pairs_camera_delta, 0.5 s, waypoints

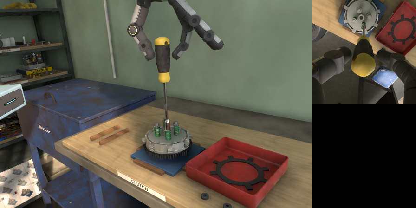R 16 -124 554, 7 94 32, 96 2 -27, 40, tips 0 -33 176, 30 115 165, 0 31 178, -30 125 157. Camera 371, -7 -94 -32

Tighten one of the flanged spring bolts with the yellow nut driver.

position x=+0 y=+0 z=+0 rotation rx=-3.8 ry=-47.8 rz=-16.4 grip=-1 thumb thumb_x=+0 thumb_y=+0 thumb_z=+0 index index_x=+0 index_y=+7 index_z=-5 middle middle_x=+0 middle_y=+0 middle_z=+0 ring ring_x=+0 ring_y=-1 ring_z=+1
